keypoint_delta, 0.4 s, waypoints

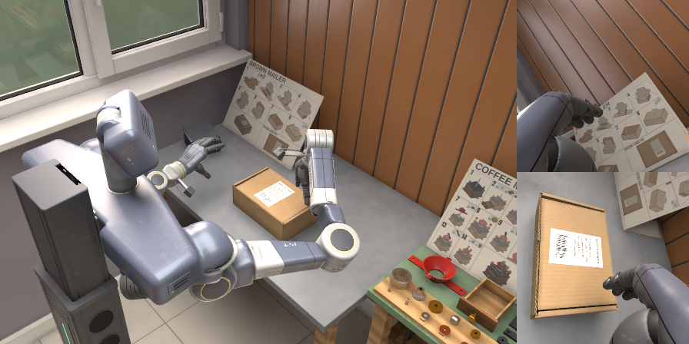R 141 978 1172, 2 98 -21, -11 21 97, 96, tips 15 -12 123, 21 105 124, 4 106 125, -13 107 122, -28 104 102. L -138 1007 1369, 54 58 61, -38 82 -43, 96, tips 15 12 123, 21 -106 124, 4 -106 125, -12 -107 122, -28 -104 102. Base. Camera 1175, 0 61 79, 100 -1 0

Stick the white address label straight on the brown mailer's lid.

done
